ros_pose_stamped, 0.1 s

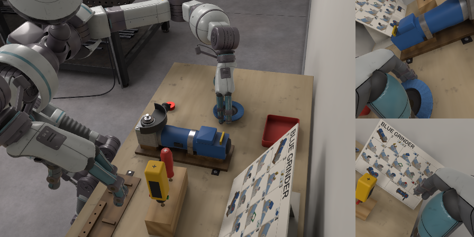R 589 -619 313, 0 0 -100, 100 0 0, 119, tips 21 -14 152, 34 129 154, 9 130 155. L 762 -5 35, 0 0 -100, -25 97 0, 97, tips 22 -3 154, 34 -117 157, 9 -124 154. Base. Camera 908 -952 817, -25 72 -65, 96 25 -9
right_pose: {position: {x: 0.5892, y: -0.6191, z: 0.3125}, orientation: {x: 0.707, y: 0.707, z: 0.000, w: 0.000}}
right_gripper: {position: 0.1190}
right_thumb: {thumb_x: 0.0213, thumb_y: -0.0136, thumb_z: 0.1519}
right_index: {index_x: 0.0338, index_y: 0.1294, index_z: 0.1537}
right_middle: {middle_x: 0.0091, middle_y: 0.1302, middle_z: 0.1545}
left_pose: {position: {x: 0.7624, y: -0.0049, z: 0.0347}, orientation: {x: -0.128, y: 0.992, z: 0.001, w: 0.001}}
left_gripper: {position: 0.0971}
left_thumb: {thumb_x: 0.0218, thumb_y: -0.0029, thumb_z: 0.1541}
left_index: {index_x: 0.0336, index_y: -0.1169, index_z: 0.1573}
left_middle: {middle_x: 0.0092, middle_y: -0.1239, middle_z: 0.1545}
base: {forward: 0.0000, left: 0.0000, turn_left: 0.000}

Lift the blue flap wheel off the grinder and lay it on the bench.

right_pose: {position: {x: 0.5889, y: -0.6192, z: 0.3123}, orientation: {x: 0.707, y: 0.707, z: 0.000, w: 0.000}}
right_thumb: {thumb_x: 0.0213, thumb_y: -0.0135, thumb_z: 0.1519}
right_index: {index_x: 0.0331, index_y: 0.1295, index_z: 0.1536}
right_middle: {middle_x: 0.0087, middle_y: 0.1302, middle_z: 0.1545}
left_pose: {position: {x: 0.7617, y: -0.0056, z: 0.0207}, orientation: {x: -0.128, y: 0.992, z: 0.001, w: 0.002}}
left_gripper: {position: 0.0826}
left_thumb: {thumb_x: 0.0221, thumb_y: -0.0291, thumb_z: 0.1540}
left_index: {index_x: 0.0328, index_y: -0.1121, index_z: 0.1583}
left_middle: {middle_x: 0.0095, middle_y: -0.1038, middle_z: 0.1545}
base: {forward: -0.0001, left: 0.0002, turn_left: 0.000}
